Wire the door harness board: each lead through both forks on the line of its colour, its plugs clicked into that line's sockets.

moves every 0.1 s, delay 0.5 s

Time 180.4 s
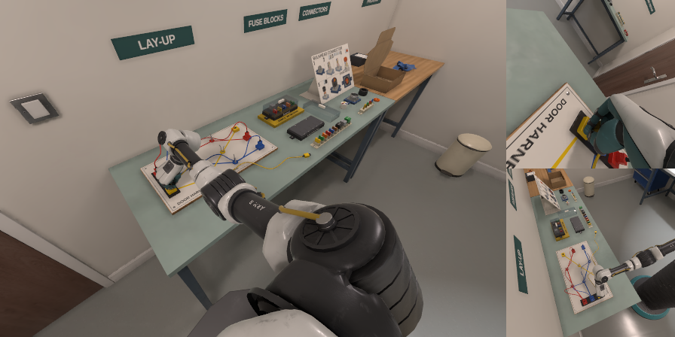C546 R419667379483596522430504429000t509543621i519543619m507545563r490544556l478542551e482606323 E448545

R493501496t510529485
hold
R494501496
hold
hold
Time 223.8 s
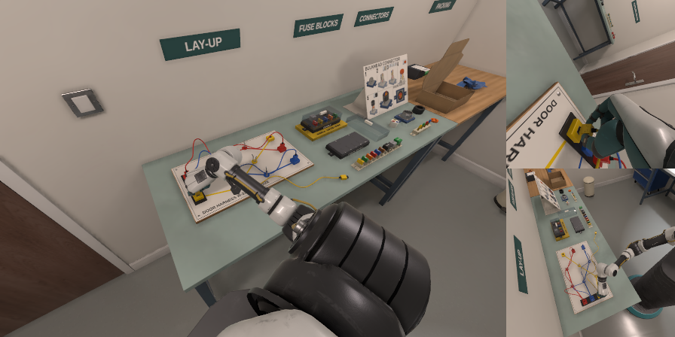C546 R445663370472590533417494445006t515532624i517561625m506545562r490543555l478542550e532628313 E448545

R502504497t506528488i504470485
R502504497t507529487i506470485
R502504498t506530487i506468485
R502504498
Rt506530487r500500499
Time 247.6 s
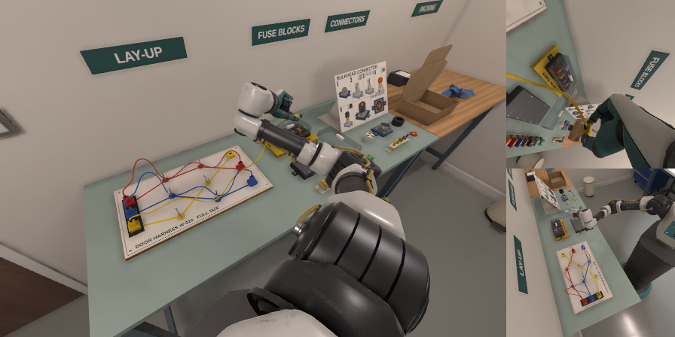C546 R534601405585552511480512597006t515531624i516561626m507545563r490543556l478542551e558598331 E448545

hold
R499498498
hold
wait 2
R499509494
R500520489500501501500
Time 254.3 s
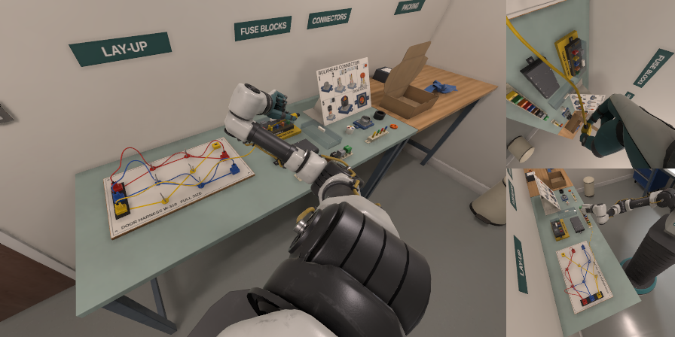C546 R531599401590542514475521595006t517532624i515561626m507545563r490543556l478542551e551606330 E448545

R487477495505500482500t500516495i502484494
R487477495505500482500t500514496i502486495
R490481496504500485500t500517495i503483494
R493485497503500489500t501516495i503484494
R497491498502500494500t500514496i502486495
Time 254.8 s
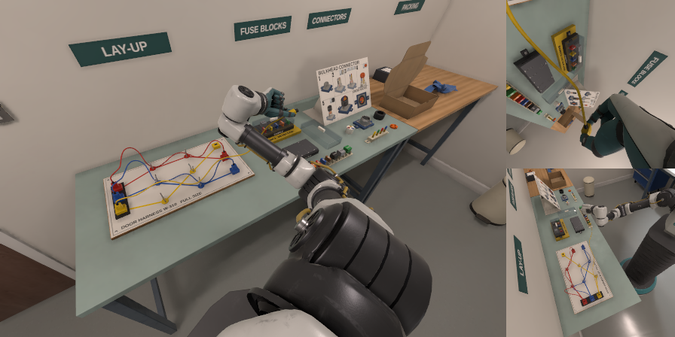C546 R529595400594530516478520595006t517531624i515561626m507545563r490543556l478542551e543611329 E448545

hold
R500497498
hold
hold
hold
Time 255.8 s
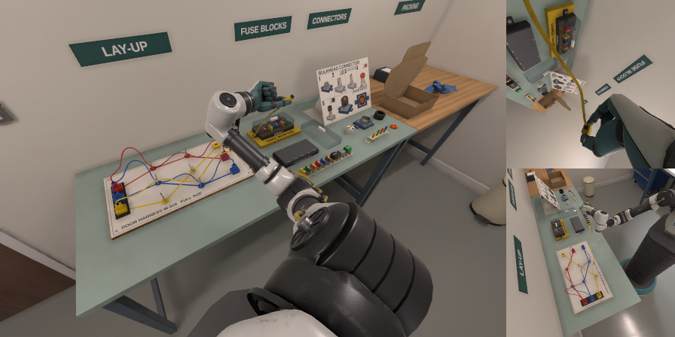C546 R524585398598505517482518597006t516531624i515561625m507545563r490543556l478542551e530617326 E448545

hold
B506496500
B517490500
B528484500
B536480500
B538479500
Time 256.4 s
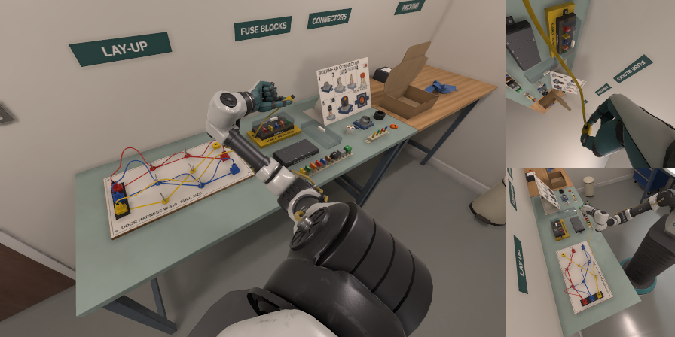C546 R524585398598505517482518597006t516531624i515561625m507545563r490543556l478542551e530617326 E448545

B535480501
B528484501
B517491500
hold
hold
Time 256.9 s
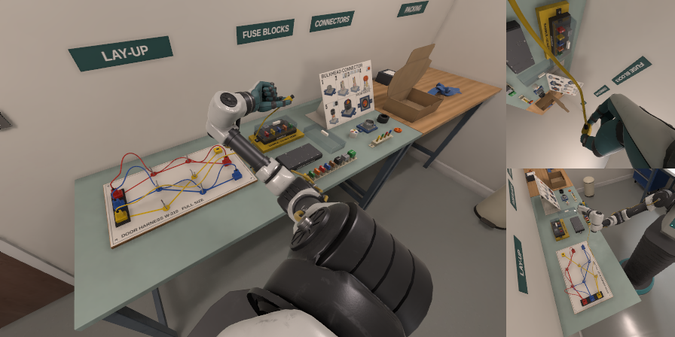C546 R524585400598505517482518597006t516531624i515561625m507545563r490543556l478542551e529617328 E448545

hold
hold
hold
hold
hold
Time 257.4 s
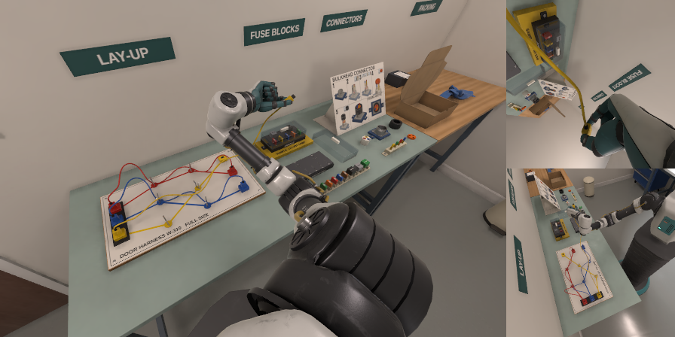C547 R525585396598505517482519597006t516531624i515561625m507545563r490543556l478542551e532617323 E448545

hold
hold
hold
Rt499514495
hold
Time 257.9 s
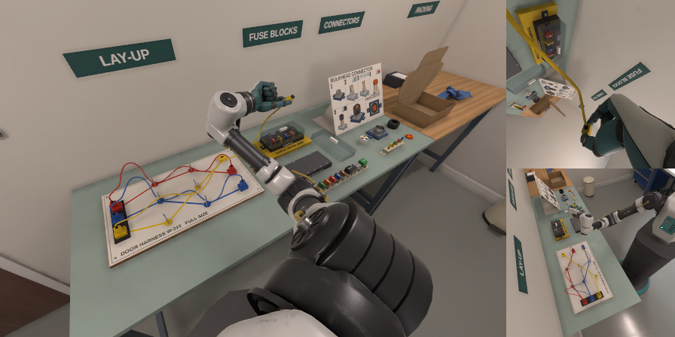C546 R524585399598505517482519597006t516531624i515561625m507545563r490543556l478542551e530617326 E448545

hold
hold
R493499508503502505500
R485499518505504510500t502514496
R474500532509506517500
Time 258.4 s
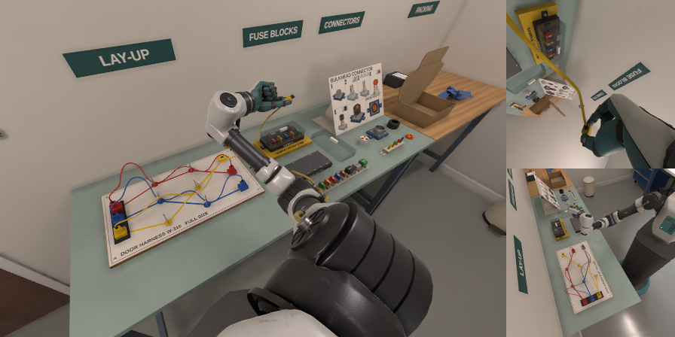C546 R524584398598505517482518597006t515531624i515561625m507545563r490543556l478542551e530617326 E448545

R467501541511508521500
R464501546513509524500t503516496i503485495
R465501545513509524500t503519494i503482493
R468502542513508524500t504522492i504479491
R471503537513508524500t503525491i504476490
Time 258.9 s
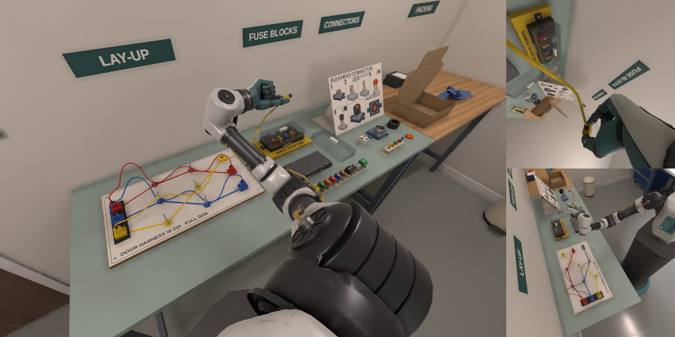C546 R522585402598511515484514598006t514531624i515561625m507545563r490543556l478542551e524616328 E448545

R475504528514508525500t504528489i505474488
R479506519514509525500t504530487i504471486
R483509510514509525500
R487511503513509525500t505530487
R489512499513509525500t505527489i505474488
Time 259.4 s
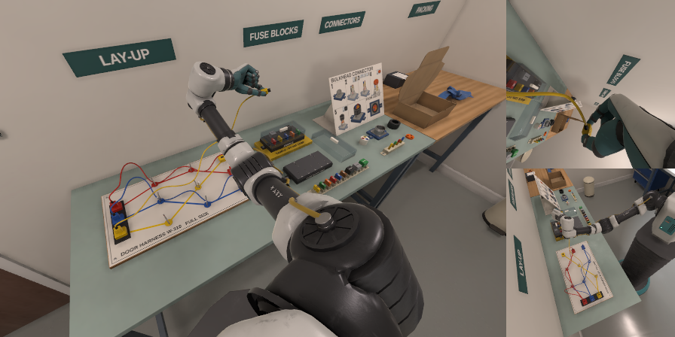C546 R505588423589545505499491600006t514532624i516561625m507545563r490543556l478542551e498600334 E448545

R490512497513509525500t504519494i503482493
R490512497513509524500t503514496i502487496
R490512496513509524500
R490512496513509524500
R490513496513509524500
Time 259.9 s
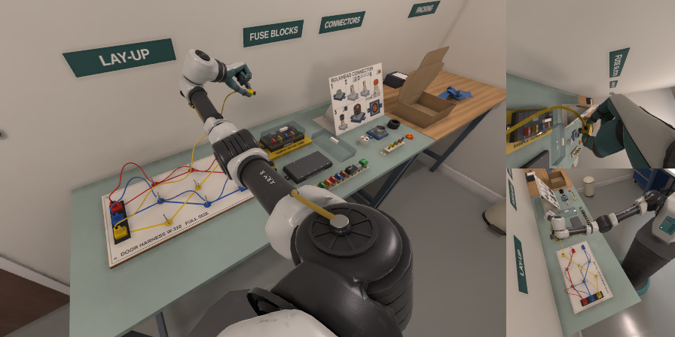C546 R494594433564577507522473594005t514532624i516561625m507545563r490543556l478542551e490587337 E448545

R489516495512509525500
R488518493512509524500
R486524489512509524500
R484532485513510524500
R482540480512509524500
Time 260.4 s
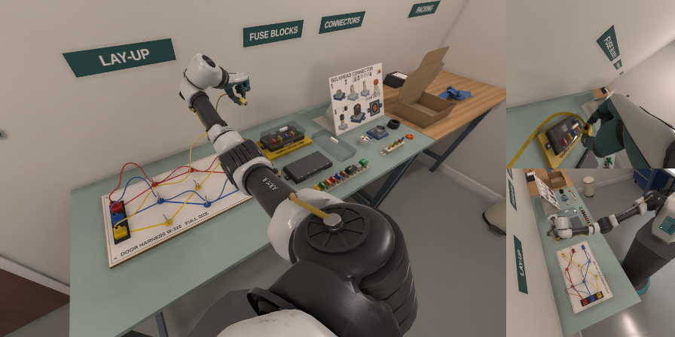C546 R487602433529594519548468582006t515532624i515561625m507545563r490543556l478542551e494595335 E448545

R481546476512509524500
R482548475511508522500
R483550475510508520500
R489549479507506514500
R496546485504503508500
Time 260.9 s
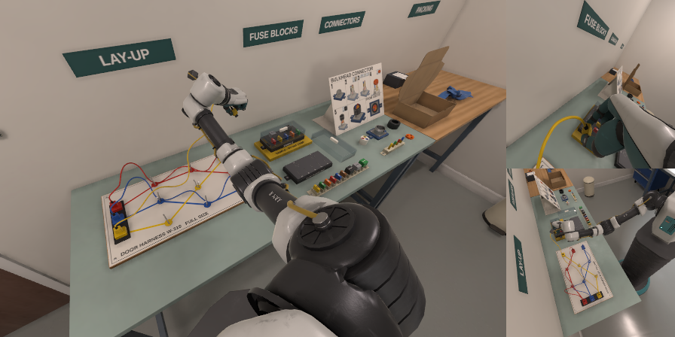C546 R479613430494592538572478566006t515532624i515561625m507545563r490543556l478542551e501608330 E448545

R500537490502501504500
R502526494
R502513496
hold
hold
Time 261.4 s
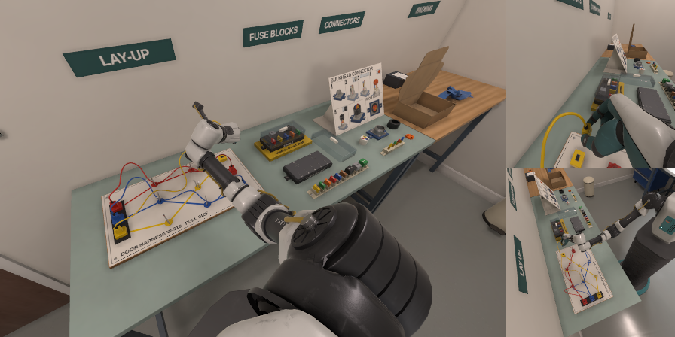C546 R470638420470578556585495553006t515532624i515561625m507545563r490543556l478542551e507625316 E448545

hold
hold
R500498499
R500497499
R500497499
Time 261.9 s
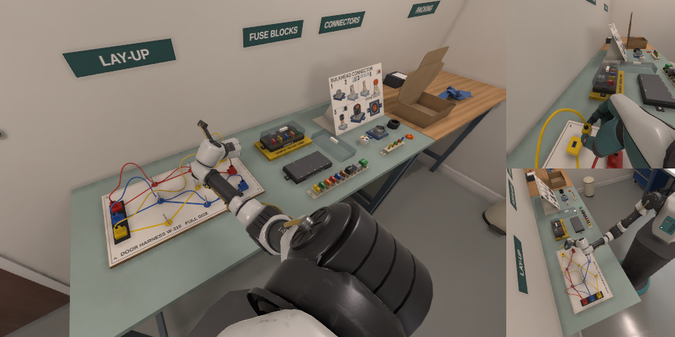C546 R470650417468576557585497552006t515532624i515561625m507545563r490543556l478542551e510628312 E448545

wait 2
R495507505500499501500
R489515511500499503500
R485520515500499504500
R486519514500499504500t503517494i503483494
R490518510t502521493i504479492
R495515504t502524491i504476490
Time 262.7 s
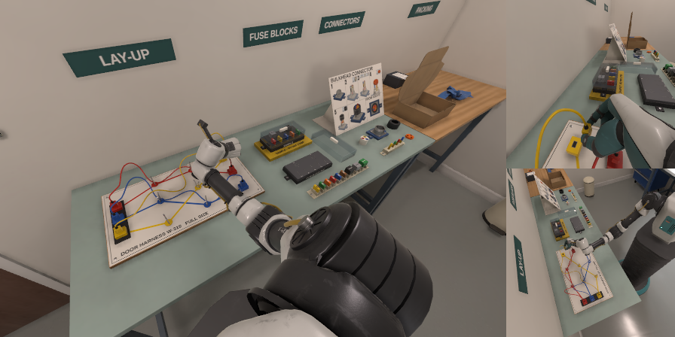C546 R470650417468576557585497552006t515532624i515561625m507545563r490543556l478542551e510628312 E448545

R498511500501499500500t501516495i502483494
R500508498501499499500t502514496i498485495
R500505498502500498500
R500503498t504516495i500483494
R501503498501496499500t504519493i502480492
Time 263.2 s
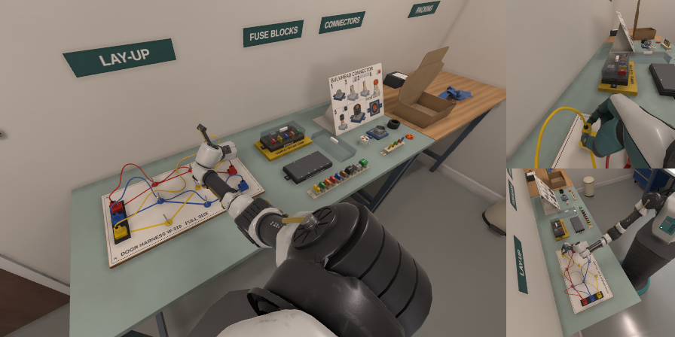C546 R464660424463574556585501553006t515532624i517561626m507545563r490543556l478542550e503624315 E448545

R501504499500491499500t504523492i503477491
R502504499500489500500t504525490i505474489
R502503499499489500500t504528488i506472487
R501503498499492500500t504531487i506469485
R500503498500497499500
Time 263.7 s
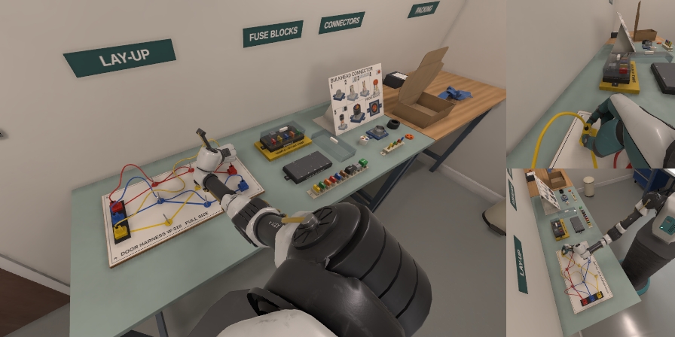C546 R463663425464573558584499554006t513532624i515561626m507545563r490543556l478542550e501624315 E448545

R499504497500503499500
R498504497500507499500
hold
hold
R500504498
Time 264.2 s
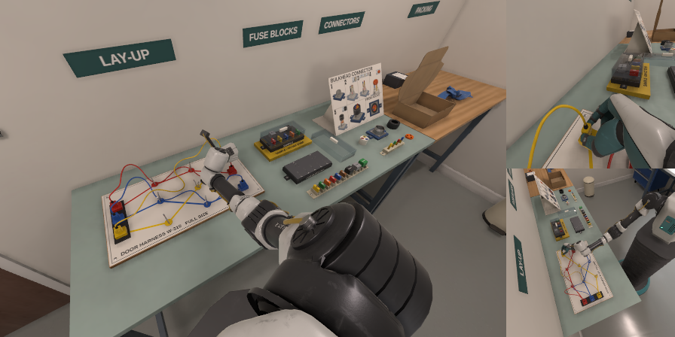C546 R464663425456574552575498566005t516532624i516561625m507545563r490543556l478542550e507626315 E448545

hold
hold
R501504498499498500500
R501504499499496500500
R501504498499500500500
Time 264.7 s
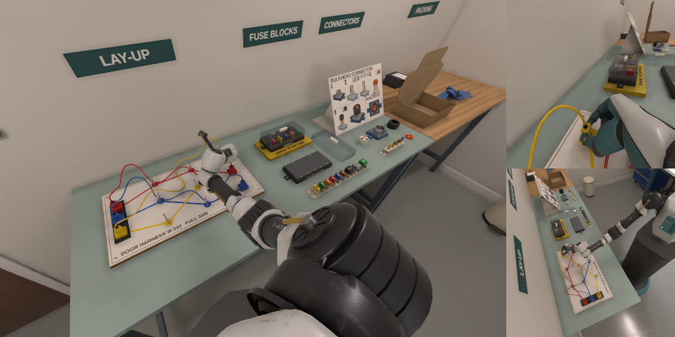C546 R464663425460573555579497562005t517532624i516561626m507545563r490543556l478542551e504625315 E448545

R500504497500506499500
R500505498500503499500
R500505499500497498500
R501506499500497498500
R501506498500501498500
R500506498
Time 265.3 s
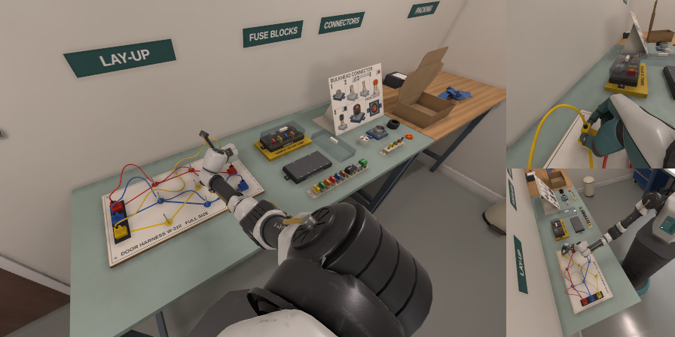C546 R464663425459573554578497562005t517532624i516561626m507545563r490543556l478542551e505626315 E448545

hold
R500506499
hold
hold
hold
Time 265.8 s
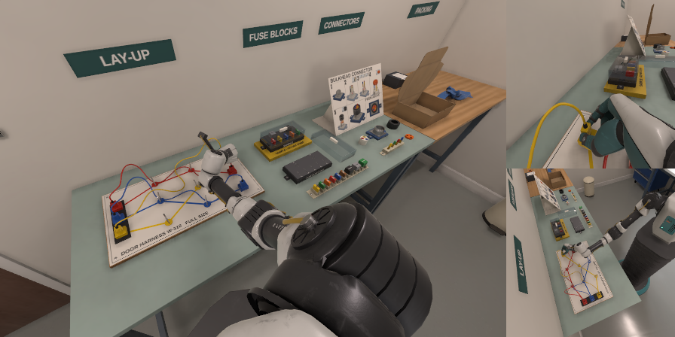C546 R464664425461573556579494562005t518532624i516561625m507545563r490543556l478542551e504626315 E448545

R500503499494501496500t500530487i505470486
R500501499488501493500t500528489i504472488
R499501500485500491500t500526490i504474489
R499501500484500490500t500525490i504475489
R499501500484500490500t500524491
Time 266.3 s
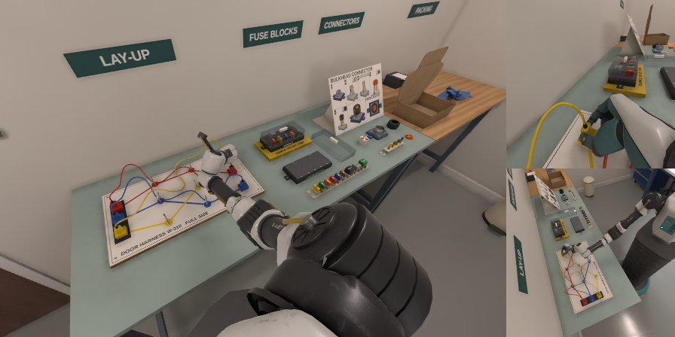C546 R464664425462573556579494561005t518532624i516560625m507545563r490543556l478542551e504625315 E448545

R499501499485500491500t499524491i504476490
R499501498490500494500t499523492
hold
hold
hold
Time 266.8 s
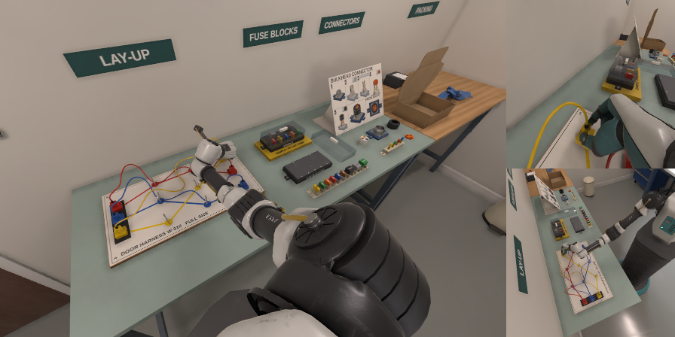C546 R464664425471587541579497562005t518532624i515561626m507545563r490543556l478542551e498620319 E448545

hold
R502502496t497526491i492480491
R504503494t500537484i494471485
R505505494499499499500t502538482i499468483
Ri506468484
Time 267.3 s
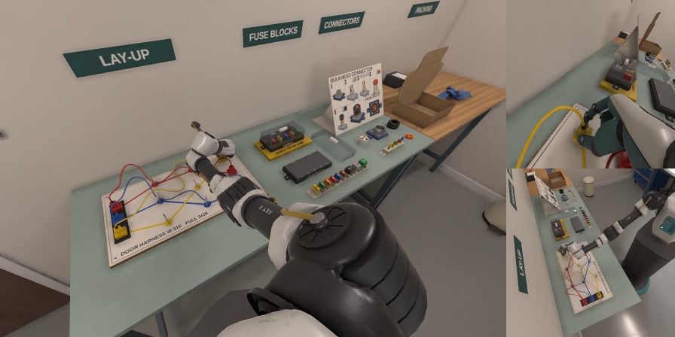C546 R464664425478592531579499561007t522529625i527558625m507545563r490543556l478542551e492613323 E448545

hold
Ri507467483
Rt501535484
hold
hold
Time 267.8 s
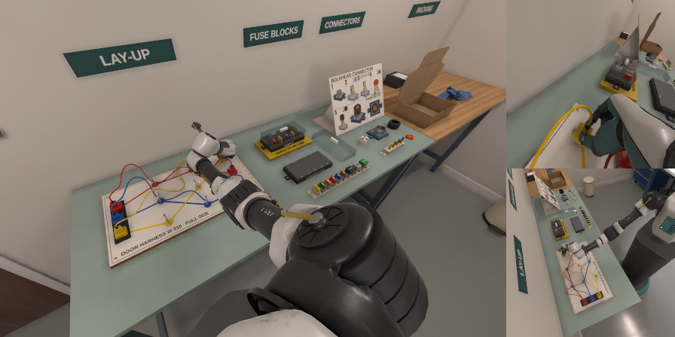C546 R465665424477592531578498562005t520532624i516560625m507545563r490543556l478542551e494614322 E448545

R501504497
R500504499
R498503500
R497503500
R498503500
hold
R499503499
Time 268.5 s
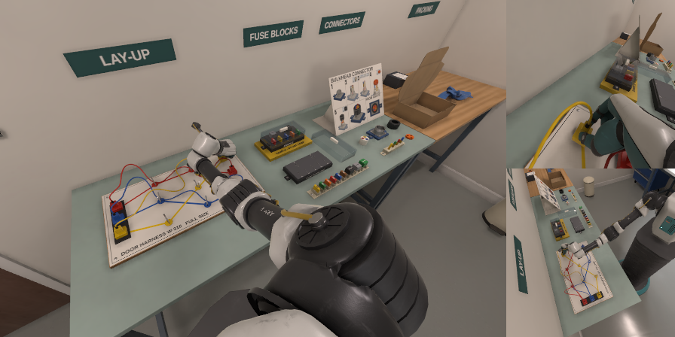C546 R465665425477592531578498562005t521533624i515560626m507545563r490543556l478542551e494614322 E448545

hold
hold
R499503497500504500500
R500503496500507500500
R499505496499506500500
